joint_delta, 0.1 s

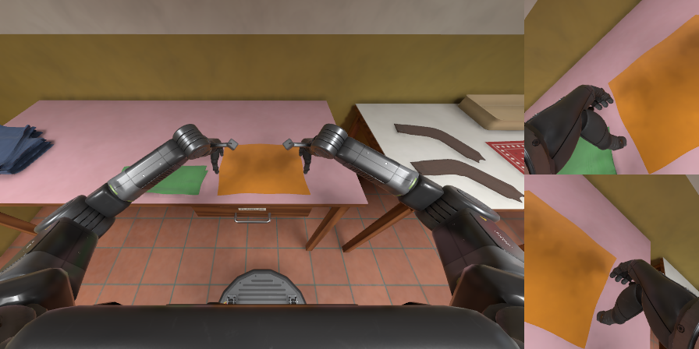R joints 55 38 -62 104 33 -80 57, 523 -161 905, -1 -1 -100, 100 0 -1, 73, tips 15 3 125, 21 91 125, 4 90 125, -13 91 121, -27 89 109. L joints 49 37 -54 104 31 -81 51, 524 169 903, 0 0 -100, -100 0 0, 73, tips 15 -3 124, 21 -91 125, 4 -91 125, -12 -91 121, -27 -91 108. Torso joints 327. Base. Head 0 52. Camera 77 0 1411, 60 0 -80, 0 -100 0

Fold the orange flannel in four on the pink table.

R500471492452484523492499t500500500i500499500m500500500r500500500l499503499 L501475491455485525492499t500500500i500500500r500500500l500501500 B500500500 E500500
